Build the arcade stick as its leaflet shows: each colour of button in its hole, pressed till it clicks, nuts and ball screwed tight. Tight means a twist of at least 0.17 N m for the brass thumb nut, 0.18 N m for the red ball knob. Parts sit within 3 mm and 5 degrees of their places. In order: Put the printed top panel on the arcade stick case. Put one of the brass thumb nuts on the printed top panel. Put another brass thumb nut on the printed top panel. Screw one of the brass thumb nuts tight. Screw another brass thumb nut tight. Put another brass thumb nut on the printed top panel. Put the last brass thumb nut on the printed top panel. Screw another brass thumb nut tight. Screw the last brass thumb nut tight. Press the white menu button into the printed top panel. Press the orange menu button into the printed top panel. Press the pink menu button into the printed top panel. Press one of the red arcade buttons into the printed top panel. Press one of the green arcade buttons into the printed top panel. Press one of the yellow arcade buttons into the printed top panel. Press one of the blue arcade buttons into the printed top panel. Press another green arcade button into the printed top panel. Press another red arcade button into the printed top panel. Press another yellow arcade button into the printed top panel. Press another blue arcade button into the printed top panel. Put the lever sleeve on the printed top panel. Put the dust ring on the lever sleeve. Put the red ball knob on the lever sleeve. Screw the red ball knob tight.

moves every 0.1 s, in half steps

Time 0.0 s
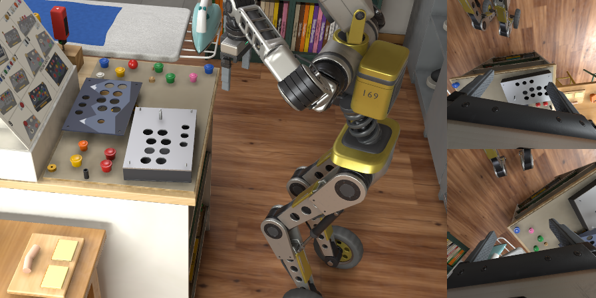C540 R517738682500600500455500411110e571695729 L516730598500600500455500411110e550693537

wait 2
L498500498500498500500
L497502492502496500500
L495504487504494500500e505514488
L496504484506494499500e507518485
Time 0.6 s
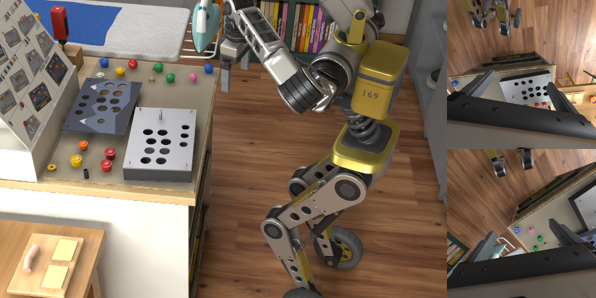C540 R517738682500600500455500411110e571695729 L515730597500600501457501410110e550695536

L494504481508492499500e508524481
L492508479510490499500e508530479
L492512477510488499500e506536478
L490514477510488497500e504540478
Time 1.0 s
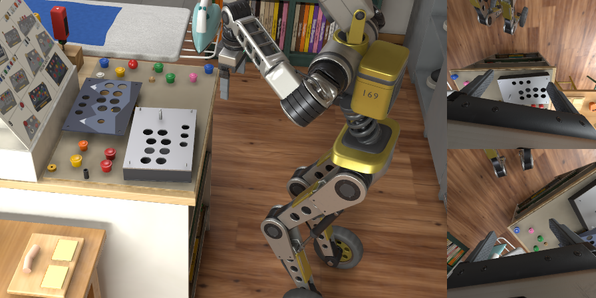C540 R517738682500600500455500411110e571695729 L514732592501600509464509407110e552702532

L490518479513490495500e502544478
L490522481513490495500
L487524485513490495500
L487526489513494495500e487556485
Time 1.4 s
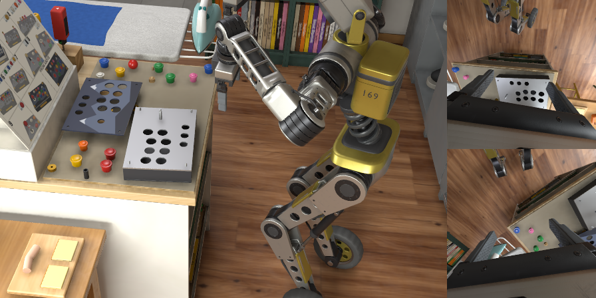C540 R517738682500600500455500411110e571695729 L511736588503598519472519406110e551712527

L488528497513496495500e481556490
L487530505511498493500e474554496
L487530511509500493500e468552501
L484530517507504495500e463546507
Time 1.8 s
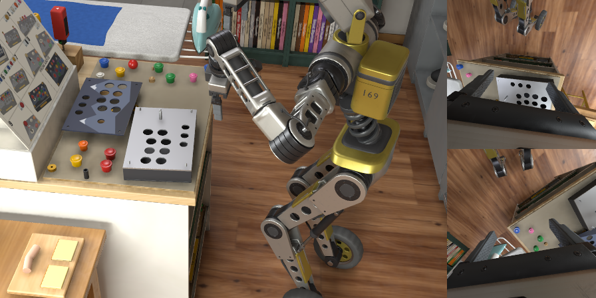C540 R517738682500600500455500411110e571695729 L508743589508596528475529408110e546725526

L486526523505506494500e459542510
L487524529502506496500e454534516
L487520535498508498500
L487516535496510500500
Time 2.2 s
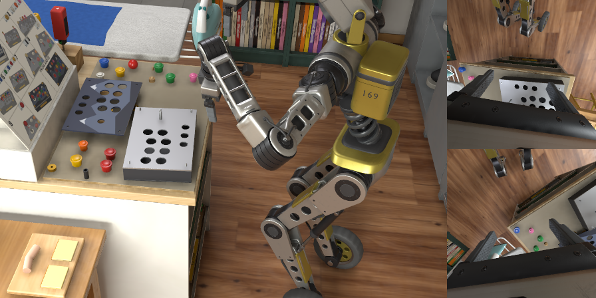C540 R517738682500600500455500411110e571695729 L505748595512595529471531410110e536732530

Re500500500 L487512535494512501500e453508528
L489508535492510503500e457498530
L489504537489510505500e457490532
L489502533487510505500e463486533
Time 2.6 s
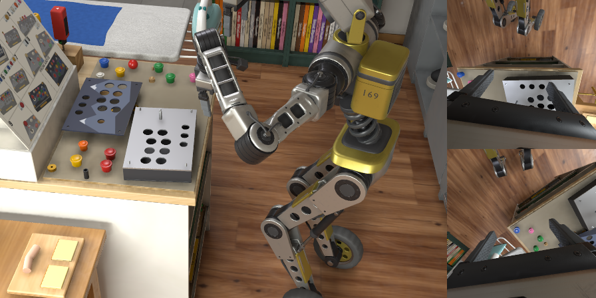C540 R517738682500600500455500411110e571695729 L503750602512597523464526410110e526733536

L491500527487508507500e467480531
L492496523487508509500e471478529
L492494519487506509500e477472526
L491494515487504509500e482476520
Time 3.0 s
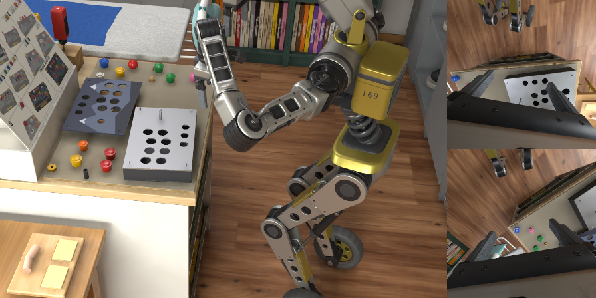C540 R517738682500600500455500411110e571695729 L501750608509599512457515411110e520728542

L493494511487504509500e486476517
L493494509489502507500e488478517
L493494507491500507500e491482515
L495496506493502505500e495484510
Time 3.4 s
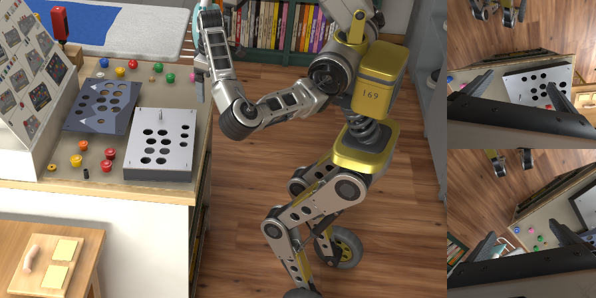C540 R517738682500600500455500411110e571695729 L499748610502600503455503411110e517723546

L498496502496502504500
L498498502498500502500
hold
L500500500
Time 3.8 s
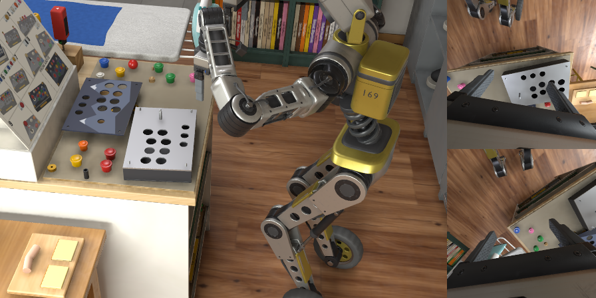C540 R517738682500600500455500411110e571695729 L499747611500600500455500411110e517722547

hold
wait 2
B500500504
B500500511
B500500520
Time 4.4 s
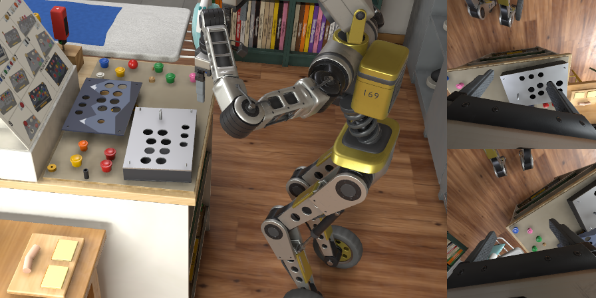C540 R516738680500600500457500410110e569695729 L499747608500600500457500410110e518722545

B500500528
R500500498 L500500498 B500500537
B500500544
B500500551
